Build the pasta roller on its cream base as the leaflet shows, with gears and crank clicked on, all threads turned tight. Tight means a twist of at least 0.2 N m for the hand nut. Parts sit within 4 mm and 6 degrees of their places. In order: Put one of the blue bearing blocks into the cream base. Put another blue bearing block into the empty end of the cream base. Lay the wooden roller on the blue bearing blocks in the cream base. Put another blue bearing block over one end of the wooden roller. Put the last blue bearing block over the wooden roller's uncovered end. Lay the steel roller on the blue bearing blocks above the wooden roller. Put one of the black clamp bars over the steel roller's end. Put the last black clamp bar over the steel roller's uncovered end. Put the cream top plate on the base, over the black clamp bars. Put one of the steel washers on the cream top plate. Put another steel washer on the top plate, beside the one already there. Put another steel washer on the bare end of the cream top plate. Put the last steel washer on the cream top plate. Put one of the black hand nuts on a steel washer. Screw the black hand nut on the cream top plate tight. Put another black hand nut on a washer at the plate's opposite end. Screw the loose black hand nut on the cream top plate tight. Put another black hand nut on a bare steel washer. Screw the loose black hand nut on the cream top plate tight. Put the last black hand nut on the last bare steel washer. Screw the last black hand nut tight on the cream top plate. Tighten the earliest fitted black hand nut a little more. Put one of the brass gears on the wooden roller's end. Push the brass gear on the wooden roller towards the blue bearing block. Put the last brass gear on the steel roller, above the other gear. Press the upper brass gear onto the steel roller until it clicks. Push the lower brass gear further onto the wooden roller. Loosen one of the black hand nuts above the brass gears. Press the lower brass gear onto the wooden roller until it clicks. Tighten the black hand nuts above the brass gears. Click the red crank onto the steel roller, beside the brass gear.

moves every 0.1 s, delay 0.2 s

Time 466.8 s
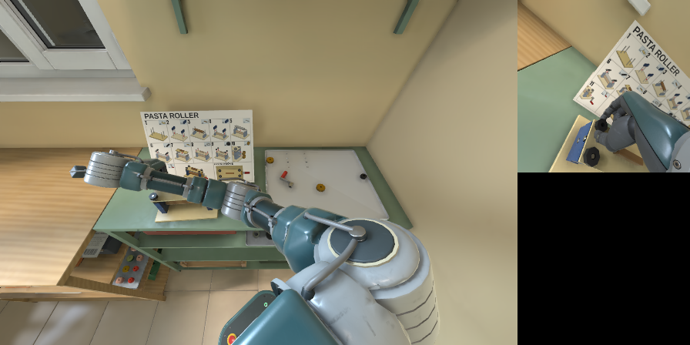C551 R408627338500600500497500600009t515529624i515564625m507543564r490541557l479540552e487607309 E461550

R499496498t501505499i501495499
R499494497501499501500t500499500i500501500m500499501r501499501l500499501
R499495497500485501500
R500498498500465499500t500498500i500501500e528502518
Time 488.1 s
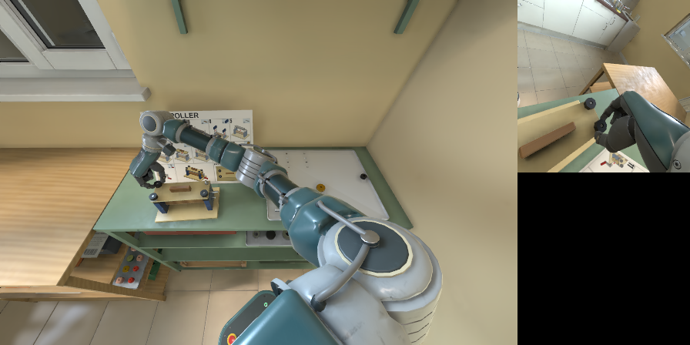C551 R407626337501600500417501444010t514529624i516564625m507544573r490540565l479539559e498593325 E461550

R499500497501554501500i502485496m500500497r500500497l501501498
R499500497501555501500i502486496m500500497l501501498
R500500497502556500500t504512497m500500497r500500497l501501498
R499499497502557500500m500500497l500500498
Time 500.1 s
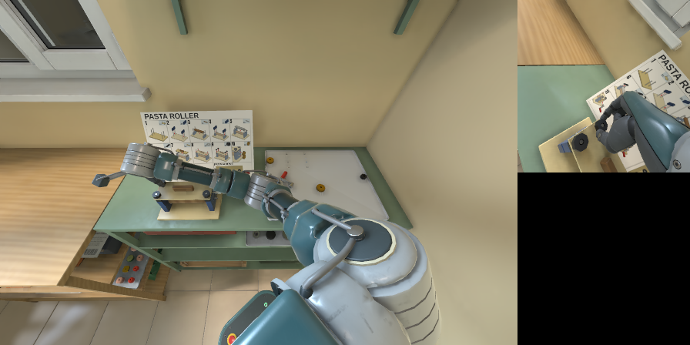C551 R410627339499600500447499585007t512532623i515563625m507545563r490543556l478542551e503608317 E461550

R501498498500517500500
R501498498500513499500t514537481
R501498498500509499500e492496499
R502497498500507499500
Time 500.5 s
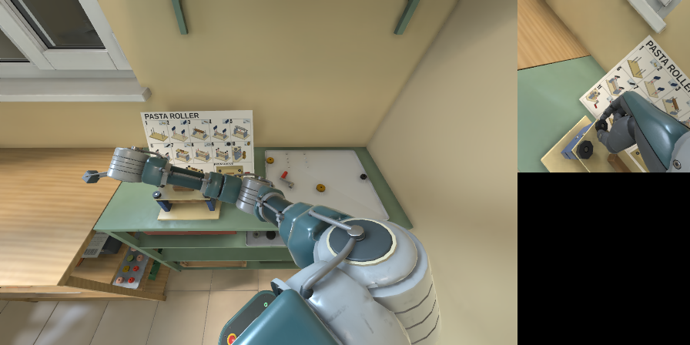C551 R410627339499600500470500595007t510532622i516563625m507545563r490543556l478542551e497609314 E461550

R502497498500507500500
R501498498500507500500t516537480
R501498498500507499500
R501497498500507499500
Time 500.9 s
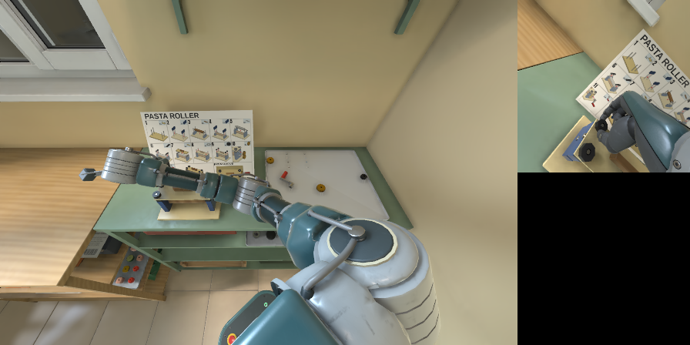C551 R410627339499600500479500598007t510532622i516563625m507545563r490543556l478542551e495608313 E461550

R501497498500507499500
R501497498500507500500
R501497498500507500500
R501497498500508500500
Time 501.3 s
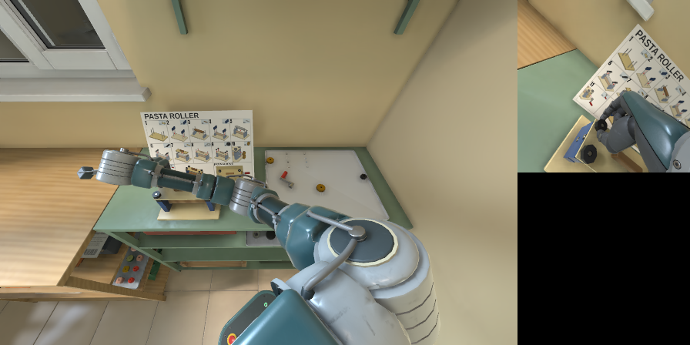C551 R410627339499600500488500599007t511532622i516563625m507545563r490543556l478542551e493608312 E461550

R501497498500507499500t517538480i510457475
hold
hold
R500499499500500500500
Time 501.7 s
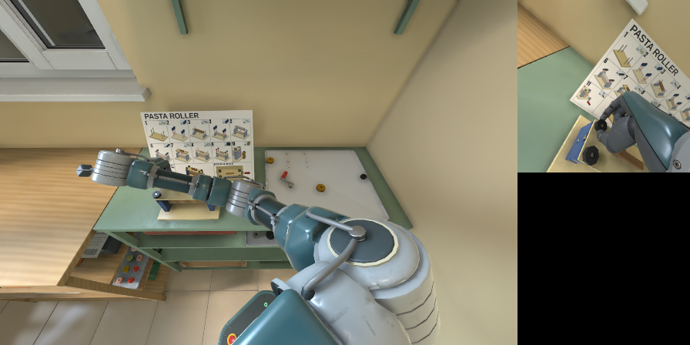C551 R410627339499600500496500600007t511532623i516563625m507545563r490543556l478542551e491607311 E461550

hold
R500499498
hold
Rt516536483i508460478
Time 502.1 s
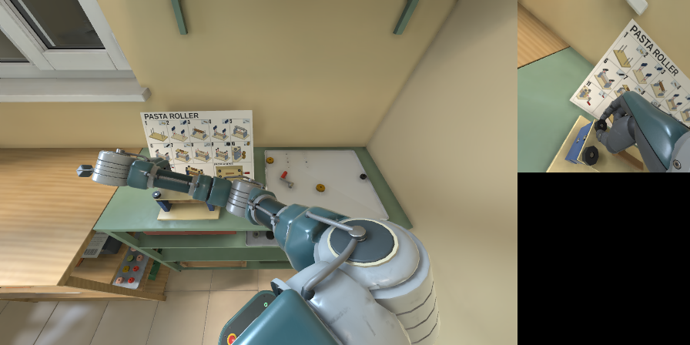C551 R410627340499600501495499600008t512531623i516563625m507545563r490543556l478542551e490608311 E461550

Rt508517495i503480493
Rt500499500i500501500
hold
Rt501499500i499502500
Rt501499500i499501500
Rt501497500i500503500
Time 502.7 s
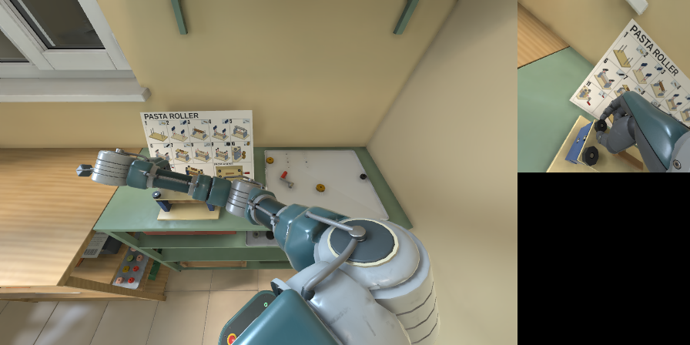C551 R410627340499600500496500600011t511529623i516565625m507545563r490543556l478542551e490607311 E461550

Rt502493501i500507500m500499505r500498503l501498502
Rt503494501i500507500m500499506r500498506l500499502
Ri499503500m500500506r500499504l501498506
Ri499499500m500500506r500500503l500499504
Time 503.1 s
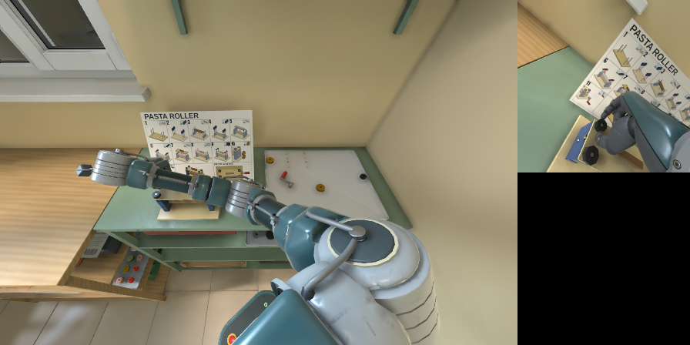C551 R410627340499600500496500600018t513524624i516571626m507544565r490542558l479541552e490607311 E461550

R500493498500496500500m500500505r500500502
R501484498500490499500i500499500m500499504r500500502l500500502
R513481498498486500500m500500502r500500502e519494517
R528483498495484502500r500500502l500500502e536496524
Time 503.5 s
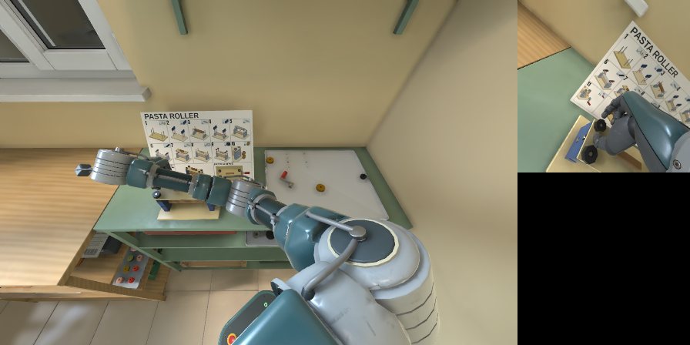C551 R410625339500600500492500600021t514522624i515572626m507544572r490541562l478540556e490607311 E461550

R545489497491489503500r500500502e547505519
R557495497489496504500r500500502e551513510
R562501498489501504500l501500501e554516504
R563505501490503503500r500499501
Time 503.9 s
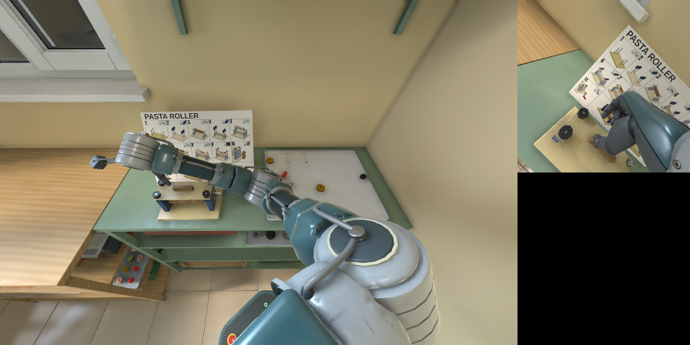C551 R424619339496600491474508596021t514522624i515572626m507544574r490541565l478540559e503607319 E461550

R562509505491504503500
R561513509491505503500e568501499
R560515512493506503500e571494497
R559515514495506503500
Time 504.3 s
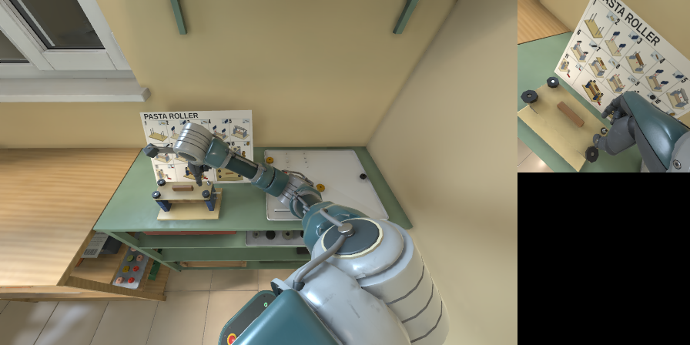C551 R450621340490597478478519596021t514522624i515572626m507544574r490540566l479540559e527613319 E461550

R558514513496506503500
R559512512497506502500
R559509511498506501500
R559507511499506501500
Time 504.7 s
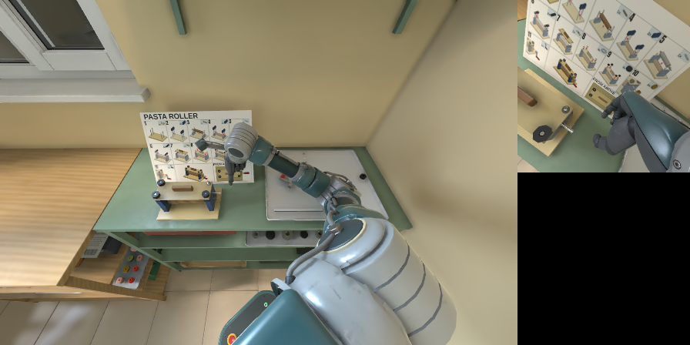C551 R475627347483594472485525596021t514522624i515572626m507544574r490540566l479540559e556611316 E461550

R560505509500506500500e551482470
R560504508501506500500e541491464
R559504507502506499500e531502459
R560504506502506498500e524506458
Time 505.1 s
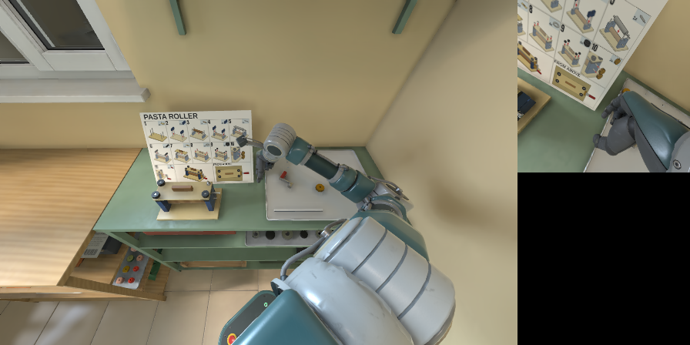C551 R501630352479594473494526596021t514522624i515572626m507544574r490540566l479540559e580604305 E461550

R560503505503506498500
R560503503503506497500
R561503502503506496500
R561504502503506496500
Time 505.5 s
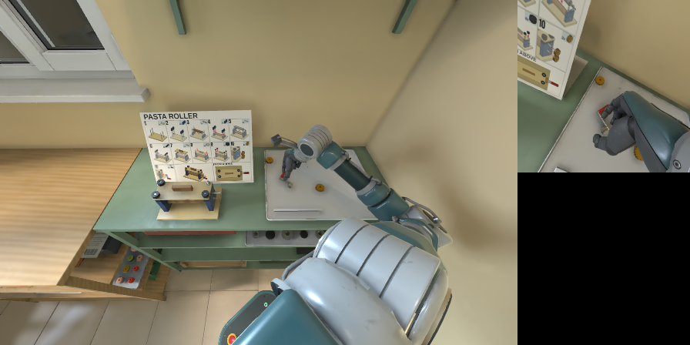C551 R527632356478595479503522597021t514522624i515572626m507544574r490540566l479540559e592605288 E461550

R560505503504506496500
R560506503504506496500
R559506503503505495500
R559508503503505495500
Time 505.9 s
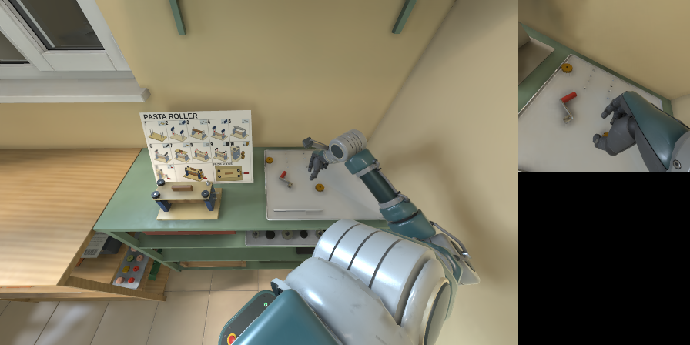C551 R554634358482597486512517598021t514522624i515572626m507544574r490540566l479540559e596607272 E461550

R559509503504505494500e505496481
R559509504504504494500
R559509504504504494500
R559510504504505494500
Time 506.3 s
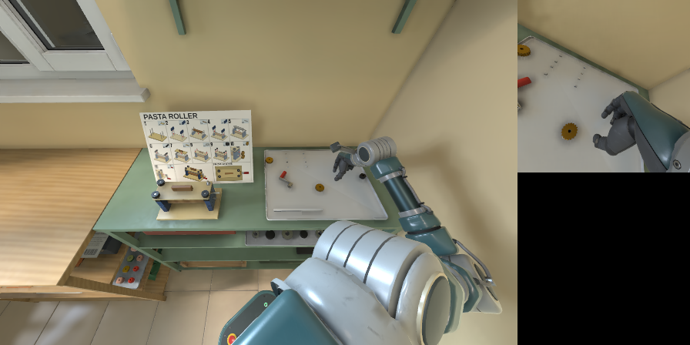C551 R581637360489599492521511597021t514522624i515572626m507544574r490540566l479540559e598606262 E461550

R557510504503504494500
R554509504503504494500
R543506503503503495500
R531504501502503497500
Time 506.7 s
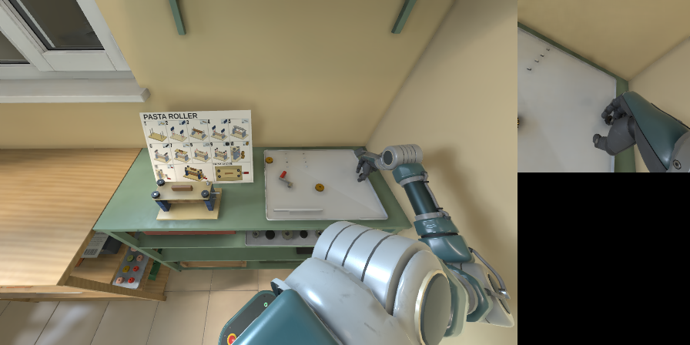C551 R606641362496600497527504596021t514522624i515572626m507544574r490540566l479540559e599605258 E461550

R517502501502502498500
hold
R499500500
hold
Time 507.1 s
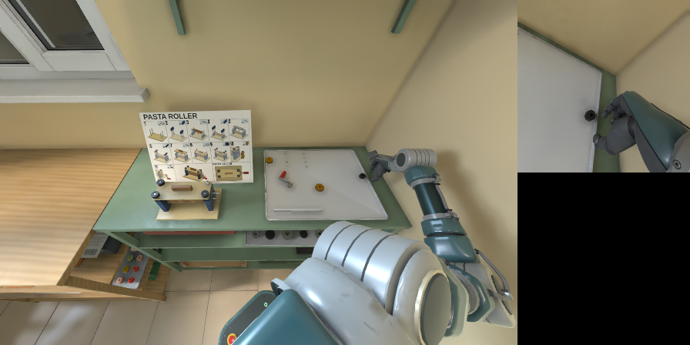C551 R619643363500600500531500595021t514522624i515572626m507544574r490540566l479540559e599605259 E461550

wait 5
R498499500
R498499501
hold
hold
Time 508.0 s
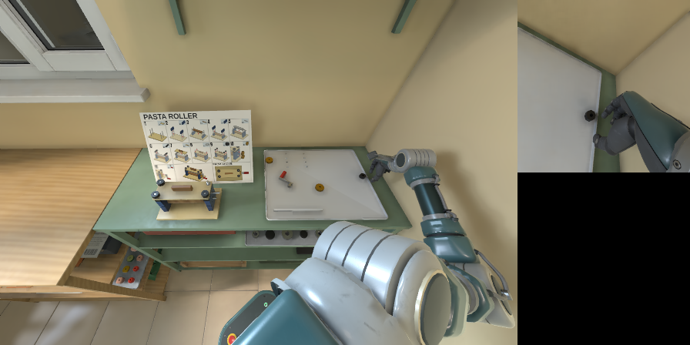C551 R619643363500600500531500595021t514522624i515572626m507544574r490540566l479540559e599605258 E461550

hold
R495501507500497500500
R492504515500494500500
R492510517500494500500
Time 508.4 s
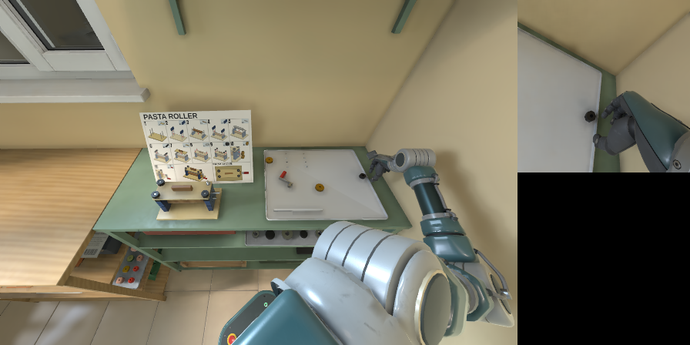C551 R618643363500600500530500595021t514522624i515572626m507544574r490540566l479540559e599605259 E461550

R493516513500496500500t501502500i500496500
R496518506500498500500t500508500i500491500
R498515502t500503500i500496499e498501504
R499509500t501506499i501494498m500500499r500500499l500500499
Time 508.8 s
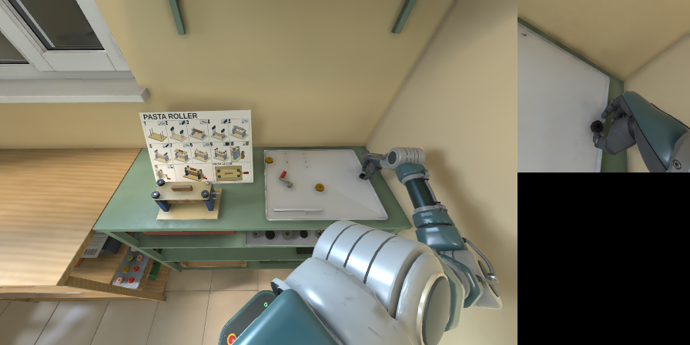C551 R615649369500600499523501597019t515523624i515570626m507544574r490540566l479540559e598605264 E461550

R499502499t501500500i500497500m500500501r500500501l500499500
Rt500503501i500498501
Rt500502500i500499500m499500500r500501500
Rt500508498i501494498m500500497r500500497l500501498
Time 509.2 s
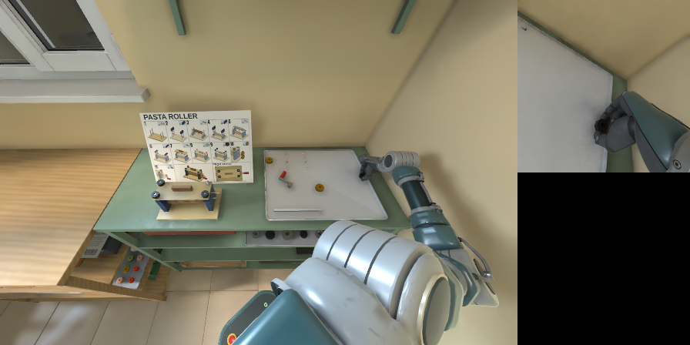C551 R615652370500600500523500597012t515527624i515564625m507544574r490540566l479539559e598606265 E461550

Rt501513496i502489496l501500497
Rt501512496m500500497r500500497l501501497
Rt501513496i502487496m500500497r500500497l501501497
R498498500t501513497m500500497r500500497
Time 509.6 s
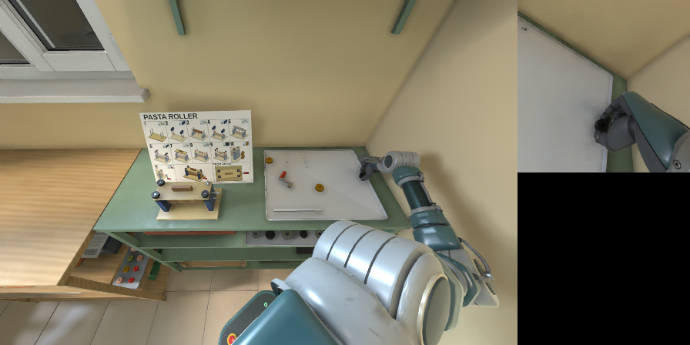C551 R615652370500600500523500597009t515529624i516564625m507544572r490540564l479539557e598606265 E461550

R496489499500499500500m500500497r500500497l500500498
R491479498500498500500m500500497r500500497l500500498
R474479495500494500500
R456484492500489500500m500500497r500501497l500501498
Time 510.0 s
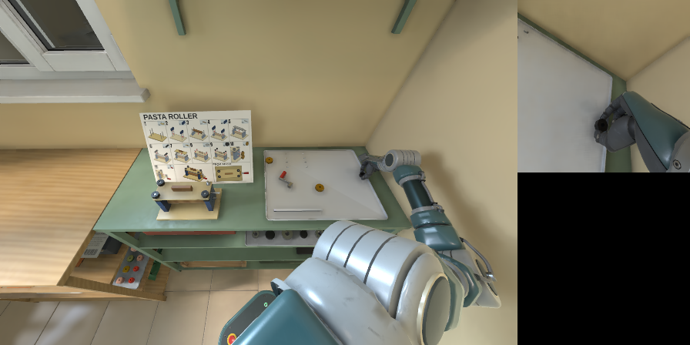C551 R614649369500600500522500598009t515530624i516563625m507544568r490540560l479540554e598605264 E461550

R445488490500486500500
R442489490500486500500m500500497l500501498
R442490490500486500500
R442490490499486500500m500501498r499501499l500501499
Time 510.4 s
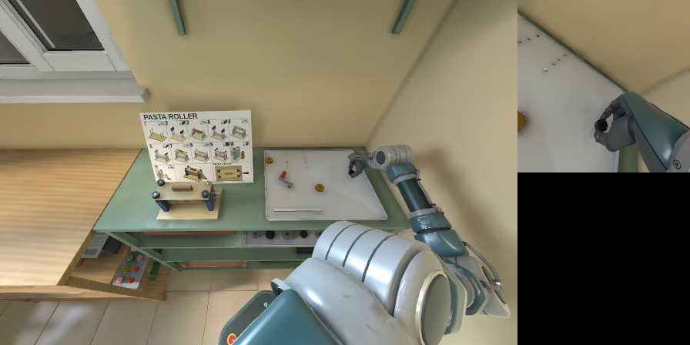C551 R596643366500600500506500600009t515530624i516564625m507544565r490541557l479541552e599605261 E461550

R443490490499486501500e503496505
R443490490500486501500
R443490489500486500500r500502499
R443489490500485500500
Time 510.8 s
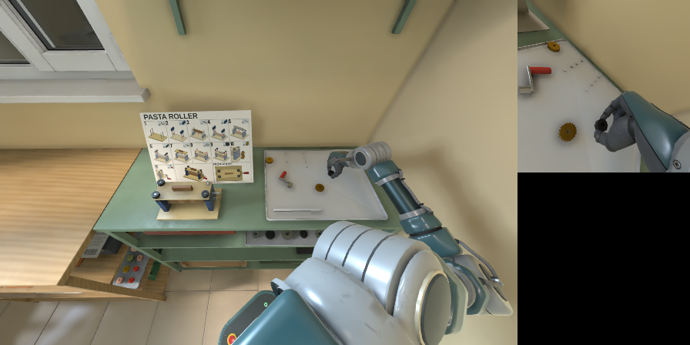C551 R571638362500600500485500599009t515530624i516564625m507545563r490542556l478542551e599605261 E461550

R443490490499485501500
R443490490499486501500
R443490490500486500500
R443489490500486500500
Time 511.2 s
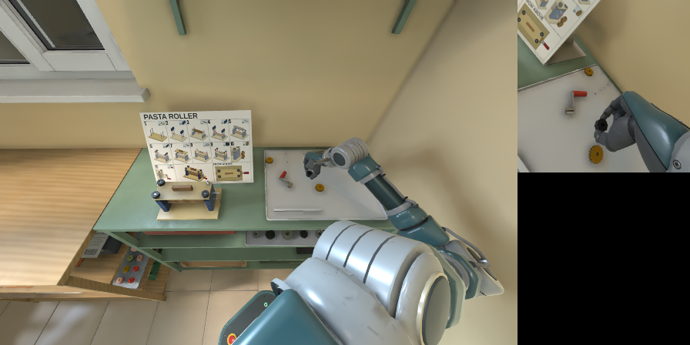C551 R547634358500600499464501593009t515530624i516564625m507545562r490543556l478542551e599604267 E461550

R444490490500486501500e497488536
R444490490500486501500e495485539
R444490490500486500500
R444490490500486500500
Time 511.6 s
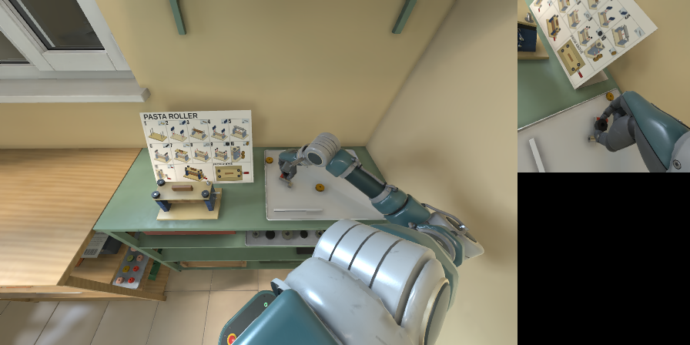C551 R522630354501600500445501584009t515530624i516564625m507545562r490543556l478542551e598600281 E461550

R448491491500487501500
R452491492500488501500
R454491492500489501500e474498534
R455491493500489501500e463525524
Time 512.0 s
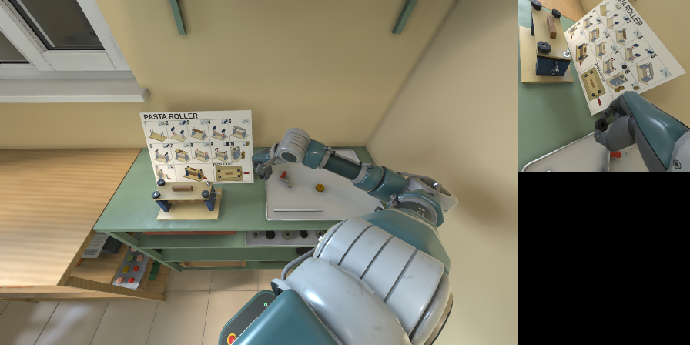C551 R499626350501600500430501571009t515530624i516564625m507545562r490543556l478542551e593592301 E461550

R454491493500489501500e456534519
R450490491500488501500
R446490491500487500500
R446491491500486500500
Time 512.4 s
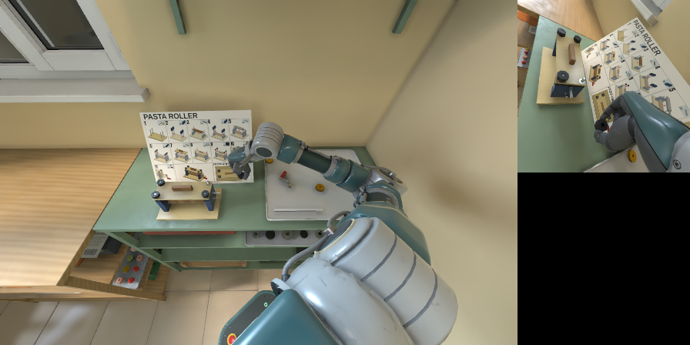C551 R479622347501600500419501558009t515530624i516564625m507545562r490543556l478542551e577598313 E461550

R451493491500488501500
R467500493500492501500
R483507496501495500500
R494507498
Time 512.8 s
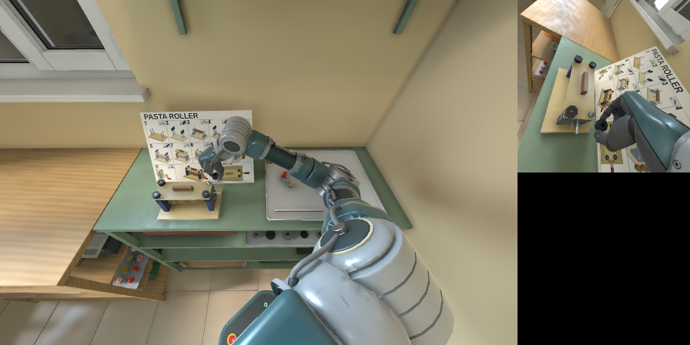C551 R458620343501600499409501542009t515530624i516564625m507545562r490543556l478542551e555605321 E461550

R498502498500500501500
hold
hold
hold
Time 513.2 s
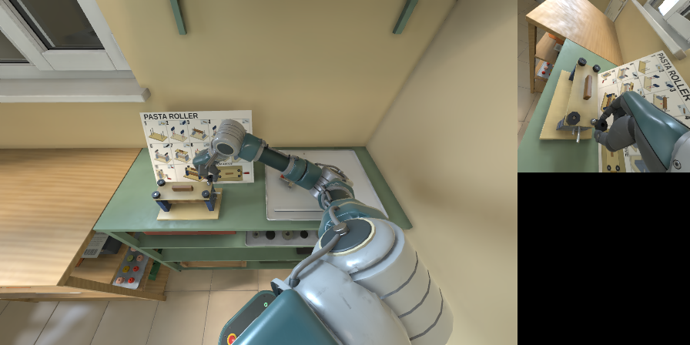C551 R455622342501600500408501540009t515530624i516564625m507545562r490543556l478542551e551607321 E461550

hold
hold
hold
R500500499
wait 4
R500499498
R501499497
hold
hold
hold
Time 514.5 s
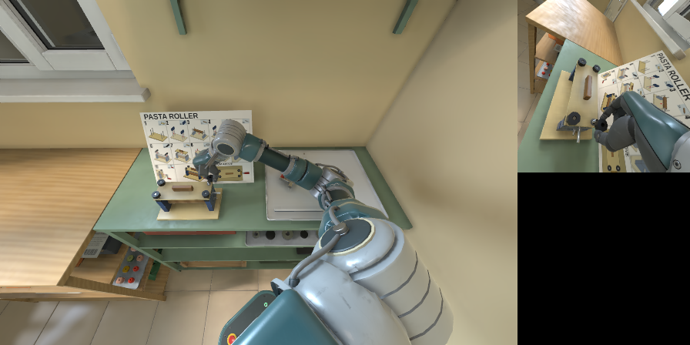C551 R455622342500600499408501540009t515530624i516564625m507545562r490543556l478542551e551607321 E461550

R495498495502500501500
R492497492504500502500
R493499495
R497502499
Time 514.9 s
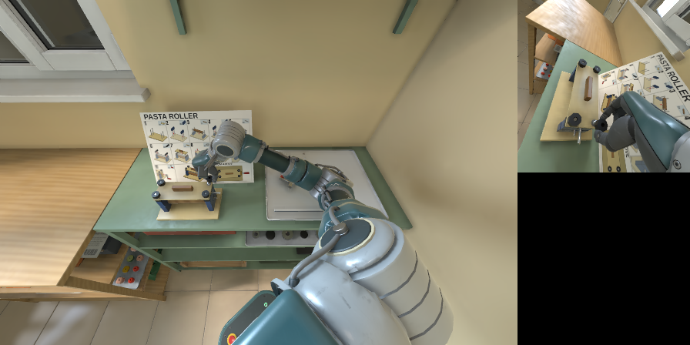C551 R454621341499600501408499540009t515530624i516564625m507545562r490543556l478542551e551607321 E461550

R499503501
R499502500
R499501500
R499501500
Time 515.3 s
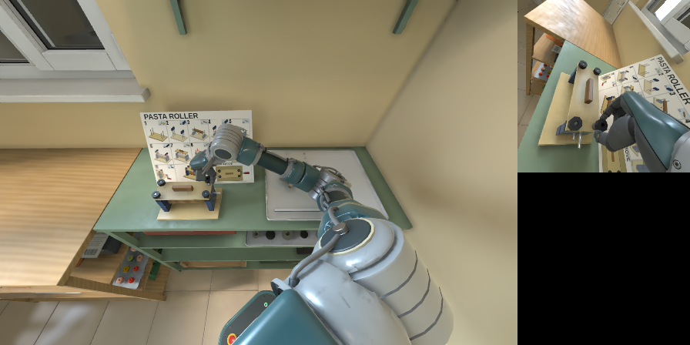C551 R453622341499600503408498540009t515530624i516564625m507545562r490543556l478542551e550608320 E461550

R499501499
R500501498
R500501497
R500500498
